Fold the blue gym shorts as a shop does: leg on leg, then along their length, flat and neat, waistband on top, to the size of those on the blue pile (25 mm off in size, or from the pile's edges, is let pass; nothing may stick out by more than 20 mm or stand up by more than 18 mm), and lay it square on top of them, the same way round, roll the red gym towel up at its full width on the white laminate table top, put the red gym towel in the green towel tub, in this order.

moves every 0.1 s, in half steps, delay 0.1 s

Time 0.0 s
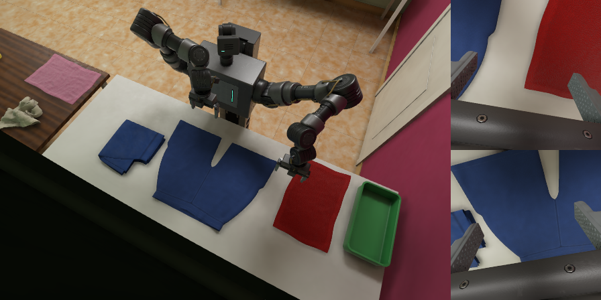C563 R475736420500600500589500455110e424657463 L571760352500600500589500455110e608676401

hold
E491499
E467496
E433493
E400489
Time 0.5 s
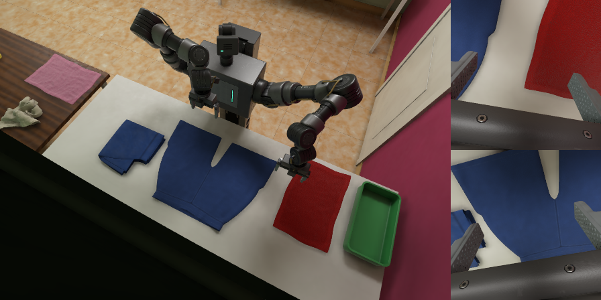C563 R475736420500600500589500455110e424657463 L571760352500600500589500455110e608676401

E377487
E367486
E371486
E392489
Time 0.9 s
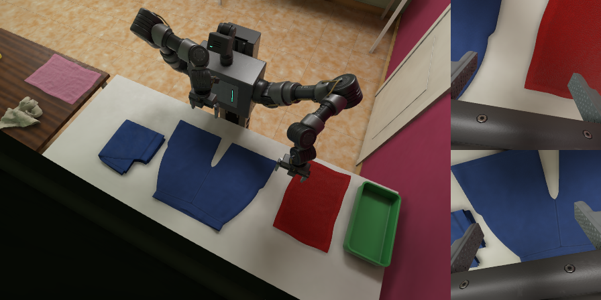C563 R475736420500600500589500455110e424657463 L571760351500600500589500455110e608676401

E425492
hold
hold
hold
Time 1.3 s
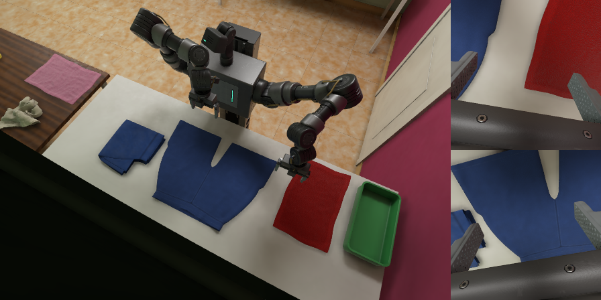C563 R475736420500600500589500455110e424657463 L571760352500600500589500455110e608676401

hold
hold
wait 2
B500500504
B500500514
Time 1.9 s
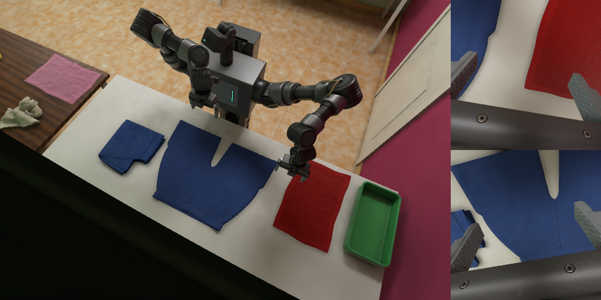C563 R475736420500600500590500455110e424657463 L571760352500600500590500456110e609676401

B500500529
L504500501 B500500544
B500500556
L504500501 B500500565
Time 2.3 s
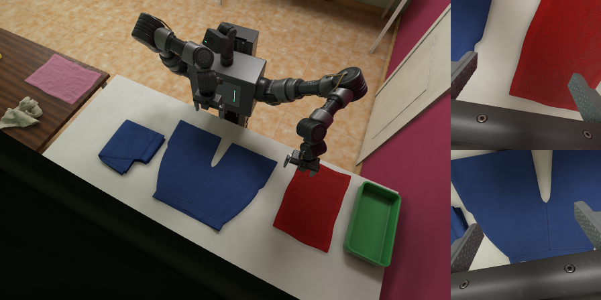C563 R484736417500600500594500467110e428657453 L588760361500600500594500467110e619676414

R503500500 B500500570
L500498503 B500500573
B500500569
B500500563
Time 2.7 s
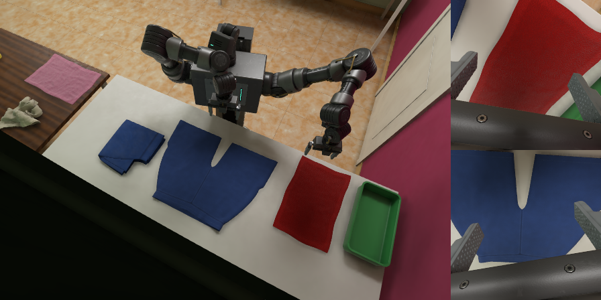C563 R500736414500600500599500485110e436657441 L611760379500600500599500485110e631676434

B500500555
L497500499 B500500544
B500500530
L497500497 B500500514
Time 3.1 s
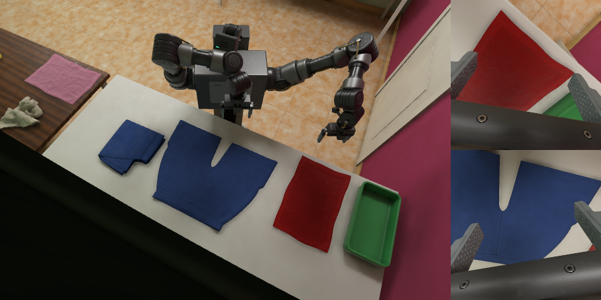C563 R513736414500600500600500501110e447657428 L629761397500600500600500501110e640677458

R496500500 L496498495
hold
hold
hold
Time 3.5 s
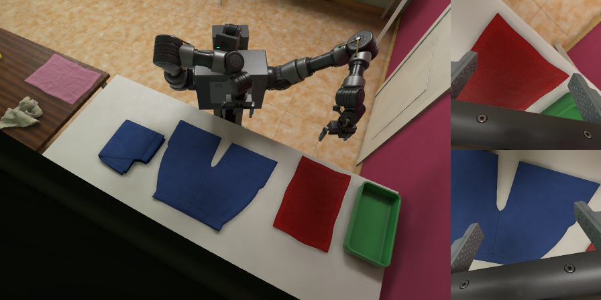C563 R512736414500600500600500502110e447657428 L629760398500600500600500502110e639676459

hold
hold
hold
L501500502498504501500
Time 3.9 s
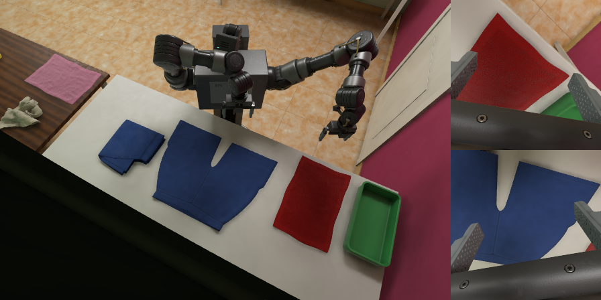C563 R513736414500600500600500502110e447657428 L629760398500600500600500502110e639676459

L507500506499508503500
L510502509498510505500
L513502512498512505500
L514504514496516506500
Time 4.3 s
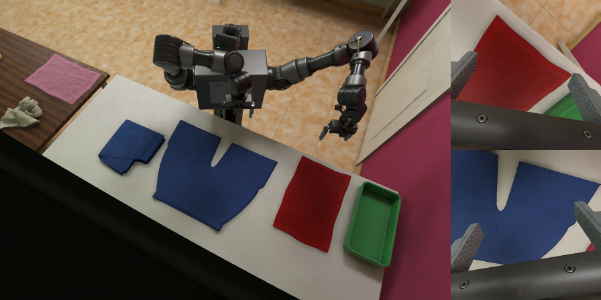C563 R513736414500600500600500502110e447657428 L631761399497600499600503495110e642678462

L514506514497520508500
L515508518495524508500e518516530
L518510519494528511500e520518535
L516512520492530512500e523526538
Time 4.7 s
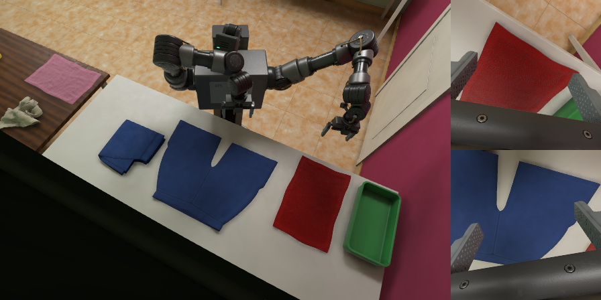C563 R512736414500600500600500502110e447657428 L634762402490599496597509478110e646682468

L514516520490534513500e528534539
L512520519488538513500e528538540
L509524518484542515500e530542540
L505528518482546515500e530548538
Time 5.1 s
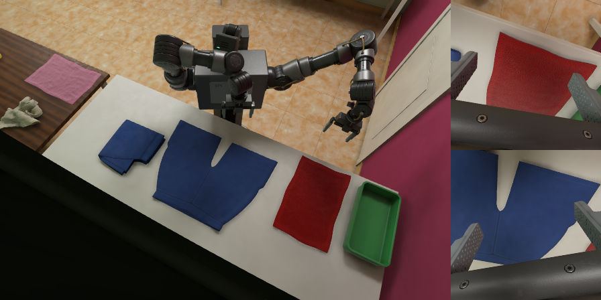C563 R513736414500600500600500502110e447657428 L636766406479597491587515453110e652689476

L500532517480550514500e531554535
L494536513476554516500e529560532
L488536509474556516500e529562525
L481538505470560516500e527568520
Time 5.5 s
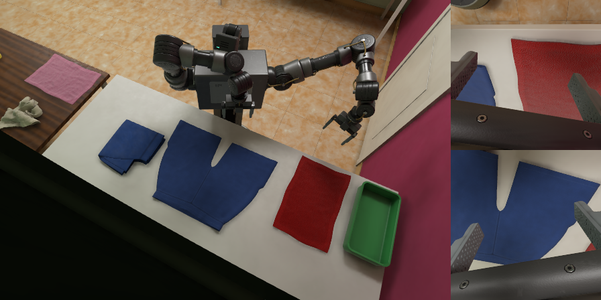C563 R513736414500600500600500502110e447657428 L636773409463592486562513422110e658701482

L474538499465562516500e527572513
L466540496461566515500e524574506
L460538492458568514500e522576496
L452538486454570514500e519576488
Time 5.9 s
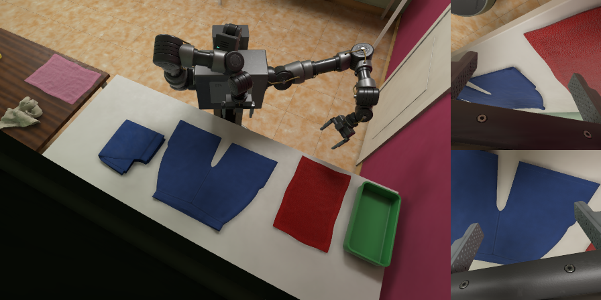C563 R513736414500600500600500502110e447657428 L630780409449584484525497403110e662712484

L450538481451570512500e515572479
L448540477450568511500e514574471
L445540474447568508500e508574460
L437536471445568506500e505566453
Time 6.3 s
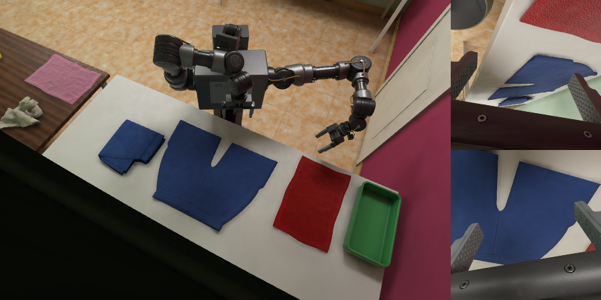C563 R513736414500600500600500502110e447657428 L618789404433573486474459413110e666732478

L433532470443570507500
L432528468443570507500
L430524469440570506500e494546436
L430520469439570504500e489534432
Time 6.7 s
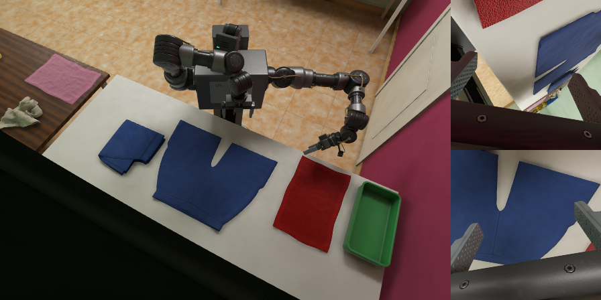C563 R513736414500600500600500502110e447657428 L604796398424565494443429458110e665743466

L431514471439570504500e486520426
L432510473439568504500e486514424
L435506476441566503500e480506431
L440504478443566503500e476498428
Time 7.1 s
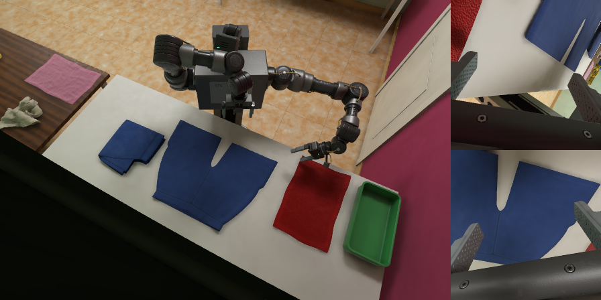C563 R513736414500600500600500502110e447657428 L592798392422562504439422513110e663746454

L445504480443566503500e476490428
L450502481445564502500e475484430
L455500483447560501500e476478438
L462496485451558500500e475474441
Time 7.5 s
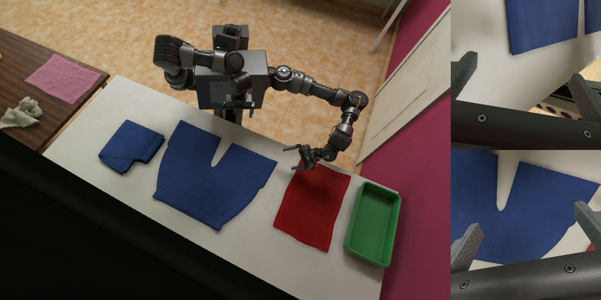C563 R513736414500600500600500502110e447657428 L580799388425565515462440570110e657743436

L469496486452558499500e474472444
L473496487457554499500e471464451
L478496487461552500500e469462454
L483496489465548498500e474462461
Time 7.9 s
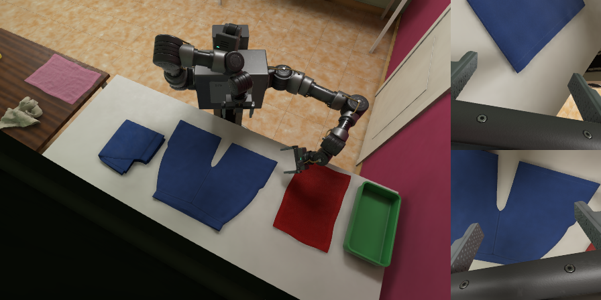C563 R513736414500600500600500502110e447657428 L575798385432570521491463592110e653738428

L487496490467544498500e477464468
L492494490470540499500e475464473
L496494489473538497500e477464474
L496494491478534498500e478472476
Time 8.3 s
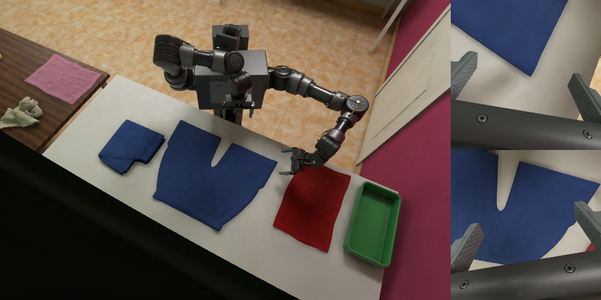C563 R513736414500600500600500502110e447657428 L573797383441577525524487596110e646729420

L499494492481528496500e483472483
L500496494484524498500e484474487
L500496496489520498500
L500496496491514499500
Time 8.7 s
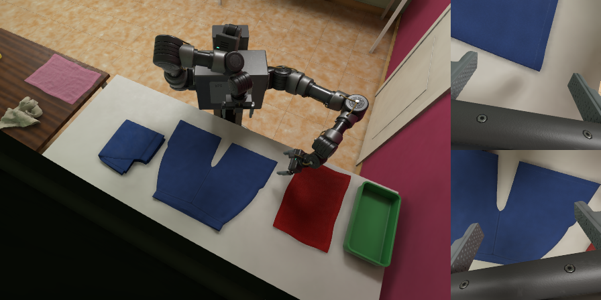C563 R513736414500600500600500502110e447657428 L572796382446580526539497592110e644725417

L501498497493510498500
hold
L500498500
hold
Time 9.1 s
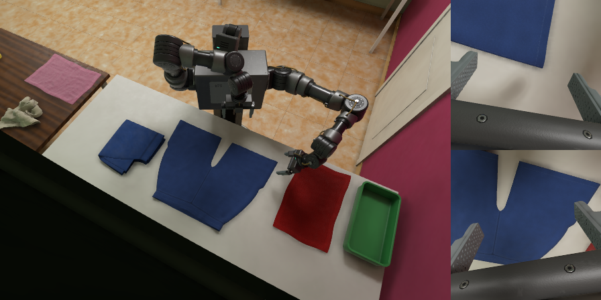C563 R513736414500600500600500502110e447657428 L573796381449582526545500589110e642723416

hold
R499500498500502500497
R496504491498516501500 L498502501
R495508482496532501494 L498502501500500500497
R494510474494540502500 L498502501
R494512472494542502496 L498502501500500500495
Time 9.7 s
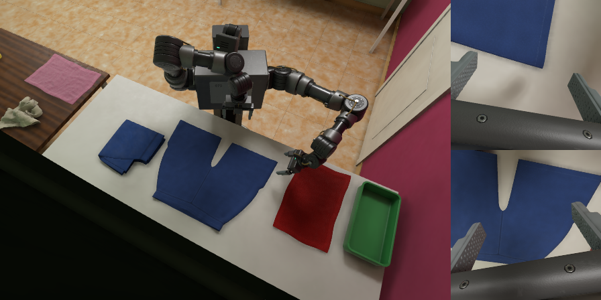C563 R512737412499600498599501487104e448658427 L573796381449582526545500589110e642723416

R493512471494540500500 L498504501
R492512469494540500497
R491514467494540500500 L498502501
R493516464494542500497 L498504501500500500495
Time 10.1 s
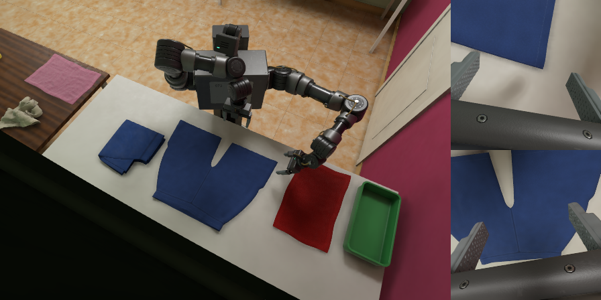C563 R511739406498600495593500463097e448659425 L572796381449582526545500589105e642724416

R492516462494540500500 L498504501
R491516461492540501497 L498504501
R490518459491540499500 L498504501
R490518459491540499496 L496504501500500500495
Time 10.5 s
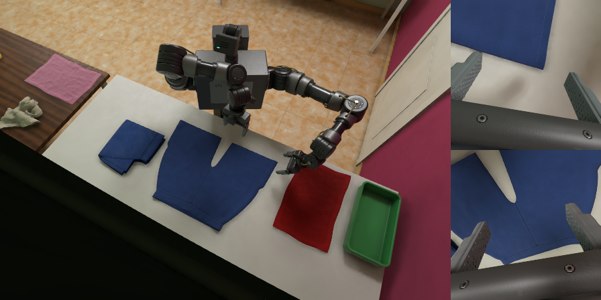C563 R509743398495599491576498435091e450662421 L572797381449582526545500589100e642724416

R490520457493540498500 L496504501
R491522454493540498497 L498504501500500500497
R490522452492540497500 L498504501
R490522452492540497497 L499504503500500500497
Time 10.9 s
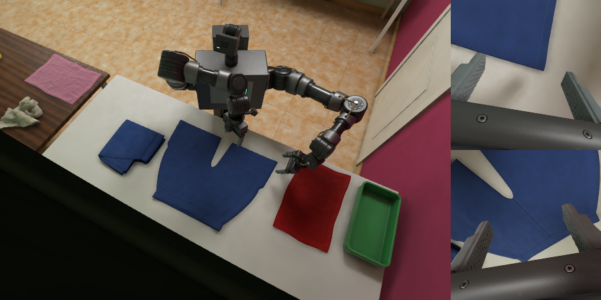C563 R507747388493599488554493416084e452666416 L571798382449582526545500589092e642725415

R488524453490540497500 L497504503
R488526453490540497497 L496504501500500500497
R489526450490540495500 L496504501
R489526449492540495496 L498504501500500500497
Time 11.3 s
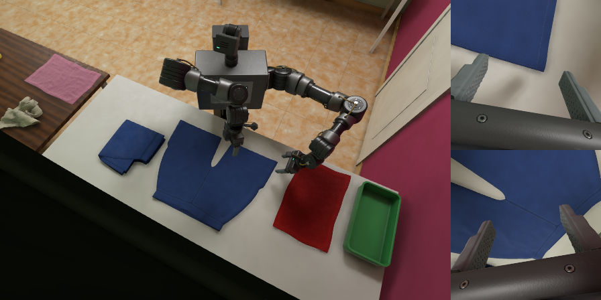C563 R505752379492598484528487405078e453670411 L571799382449582526545500589086e642725415

R489528449492540495500 L498504501
R489530449490538495497 L496506501500500500497
R489532449490538495500
R489532449490540495497 L497504503500500500497
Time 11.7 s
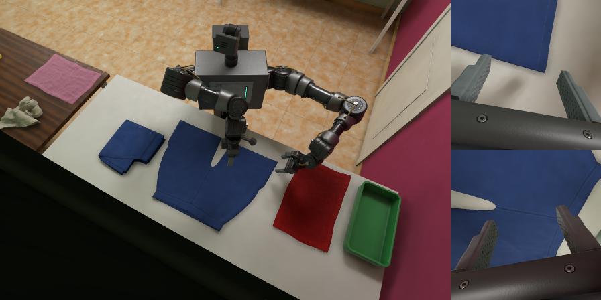C563 R503758368490598480500480402071e454676405 L570800382449582526545500589080e642726415

R489532449489540494500 L496504501
R489534449489540494496e507526478 L496506501500500500497
R489534449491538493500 L498506501
R489534449491538493497 L499506503500500500497
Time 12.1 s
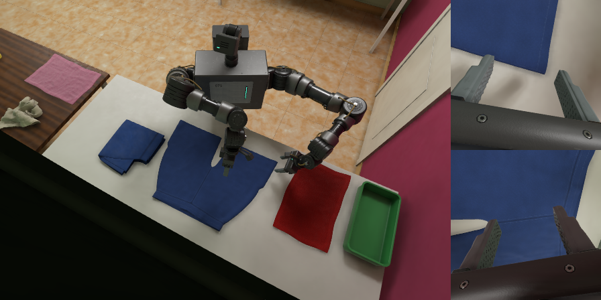C563 R500765357488597477471474408064e456682400 L570801382449582526545500589074e642726415

R489536449488538492500 L499504503
R489536449488538492497 L496504501500500500497
R487538449488538492500 L496504501
R488538451488538492497 L496504501500500500497
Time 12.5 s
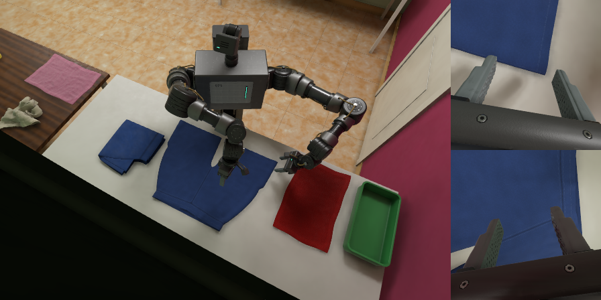C563 R498771348487596474449471419058e457688396 L569802383449582526545500589068e642727415

R490538452488538492500 L498504501
R490536452488540492496 L498504501500500500497
R491536454487538490500 L498504501
R491536454487538490500 L496504501
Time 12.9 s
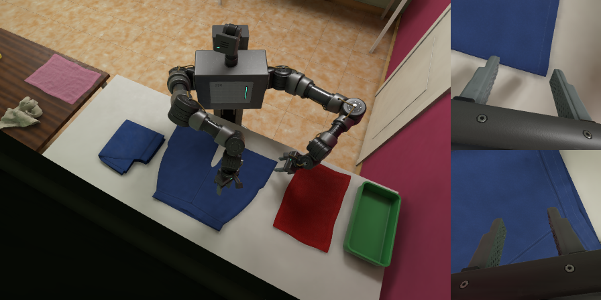C563 R496780337484594470425469442051e459698391 L569803383449582526545500589062e642727414

R489536455487538490500 L497504503
R490536457487538490500 L497504503500500500495
R490536459487536488500 L498504501
R491534461487536488500 L498504501
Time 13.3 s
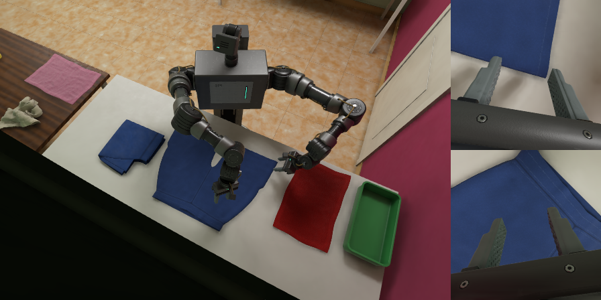C563 R494788328483593467410471467051e461707387 L568804383449582526545500589057e642728414

R492532462487536488500 L498504501
R493530464487538488500 L498502501500500500496
R493530466487538488500 L498502501
R493528466487536488500 L498502501
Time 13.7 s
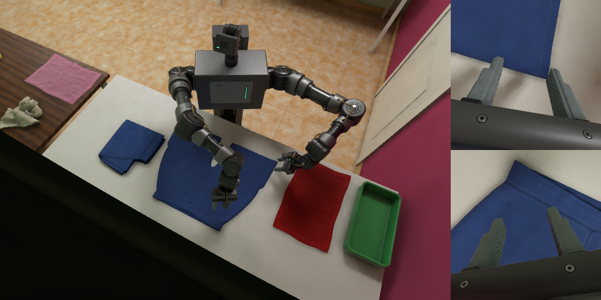C563 R492794320481591463403478494051e463715385 L568805383449582526545500589053e641728414

R492526469487536488500 L498504501
R493524471486536486500 L498502501500500500497
R494522474486536486500 L498502501
R496520478487534488500
